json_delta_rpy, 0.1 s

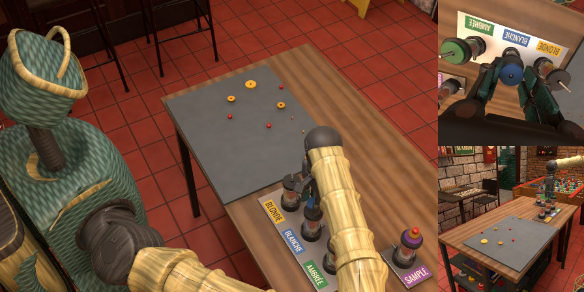R 552 -332 1021, 0 0 -100, 24 97 0, 39. Base. Camera -52 -791 2124, 37 54 -76, 77 -63 -7

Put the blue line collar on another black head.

{"arm": {"position": {"x": 0.0, "y": -0.3, "z": -8.7}, "grip": 0.27}}
